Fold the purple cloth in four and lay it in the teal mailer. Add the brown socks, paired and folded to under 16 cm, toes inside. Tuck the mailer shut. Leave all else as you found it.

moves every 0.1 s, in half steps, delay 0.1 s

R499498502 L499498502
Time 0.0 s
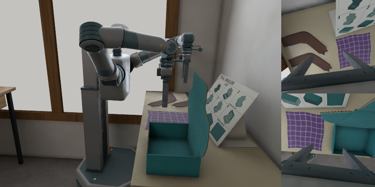C517 R531583494500600500486500401128e450506469 L574578590500600500486500401128e570522674

B499497501
B496490503
B492479507
B489468510
B486459513
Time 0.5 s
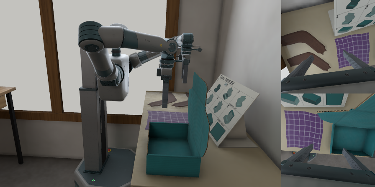C517 R530583490500600500487500401128e449506464 L572578587500600500488500401128e567522671

B483451516
B481444518
B479440520
R497498501 B478437521
B478436521
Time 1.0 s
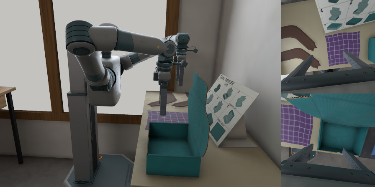C517 R524584468500600500494500400128e446506439 L560578567500600500494500400128e551522653

B479437520
B479439520
B481444518
B483450516
L497498505 B485458514
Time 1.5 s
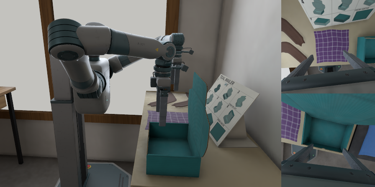C517 R520584443500600500501500400128e445505409 L549578544500600500501500400128e533522630

B488467511
B492477507
B496488504
hold
hold
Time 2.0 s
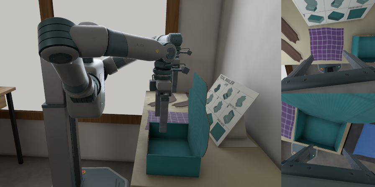C517 R519584433500600501504501400128e445505394 L544578535500600500504500400128e525522618

hold
hold
hold
hold
hold
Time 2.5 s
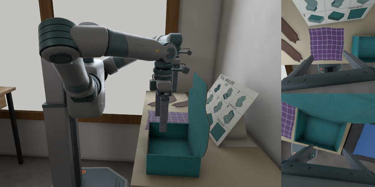C517 R519584433500600500504500400128e445506394 L544578536500600500504500400128e525522618

hold
hold
R497498501
R496498498
R495496497501502498500 L497498501
R493494496
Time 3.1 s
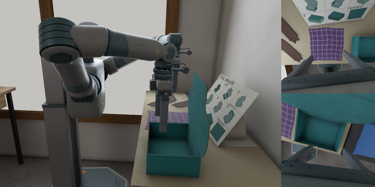C517 R519583433500600500504500400128e444506394 L544578536500600500504500400128e525522618

R491494495503502499500
R489494494503504499500
R489494492504504497500
R487494491504504497500e480512492
R485494490505504498500e478512491
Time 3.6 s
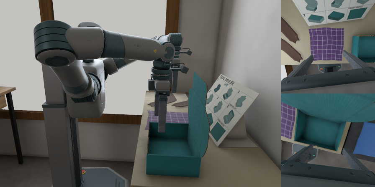C517 R518583432500600502502502400128e442508392 L544578536500600500504500400128e525522618

R485492490505506498500
R483492489506506497500
R483492489506506497500
R481494488508506497500
R481494490508506497500
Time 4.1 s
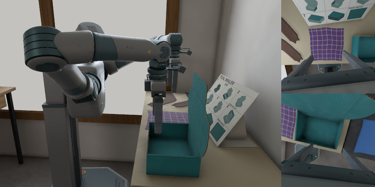C517 R515582429503600506499506400128e436512390 L544578536500600500504500400128e525522618

R481494490509504496500
R480496492509504496500
R480498492511504497500
R479498493511504497500
R481500497513504498500
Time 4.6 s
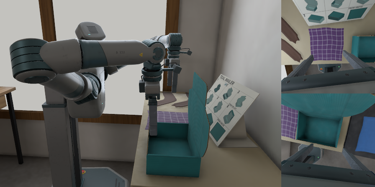C517 R512581427506599513495513401128e429519386 L544578536500600500504500400128e525522618

R480500499513502498500e478546482
R484500501514502496500e483554480
R485502503514500496500e484558478
R486502506514500496500e488558480
R486502509514498496500e491558482
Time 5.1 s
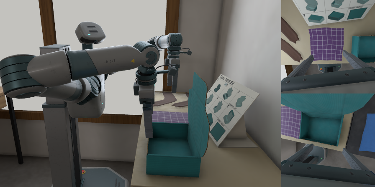C517 R509582426509597523494523403128e423528382 L544578536500600500504500400128e525522618

R489502512514496496500e496560482
R491502513514496496500e502562483
R493502517514494496500e508562484
R494502520513492498500e513560484
R497500523513492498500e519560485
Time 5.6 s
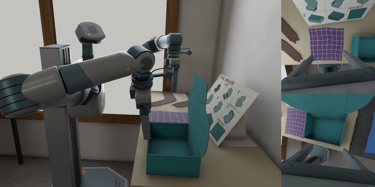C517 R507582428511594532497533406128e421540379 L544578536500600500504500400128e525522618

R499498524513490498500e521556486
R499496527512488495500e529558488
R503494529512488495500e532552490
R504492531509486496500e537550490
R503492533509486496500e539540494
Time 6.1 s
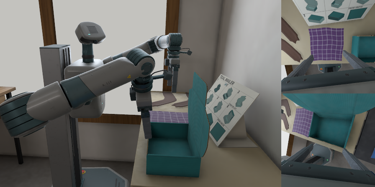C517 R507582433511590542505541409128e425552376 L544578536500600500504500400128e525522618

R505490534506484497500e544538494
R505486534505484496500e544534494
R505484534505484496500e549528497
R505482534503484495500e549524497
R505480534502482496500e550516499
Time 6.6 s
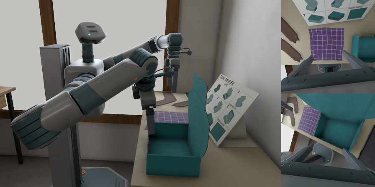C517 R508581439509588547515545412128e433559375 L544578536500600500504500400128e525522618

R504478531500482496500e552508500
R504476531500482496500e551504502
R502476530498482495500e550500504
R502474530496484495500e551498506
R501472528494484495500e551492506
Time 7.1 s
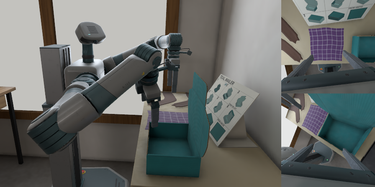C517 R509577445506587548528545415128e443561375 L544578536500600500504500400128e525522618

R501472528494484495500e546484506 Le500500496
R502472530493486496500e547478509
R508470540490490502500e562462515
R517468554485498508500
R523472564482506513500
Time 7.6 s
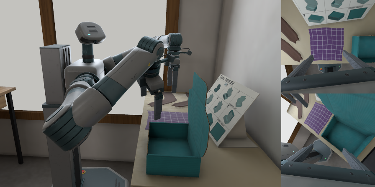C517 R510572451503589545537541417128e453558377 L544578536500600500504500400128e525522618

R524478567482512513500
R520482565480516512500e587440537
R516482560481516510500e579440539
R513482557479518509500e571434542
R512482554480516508500
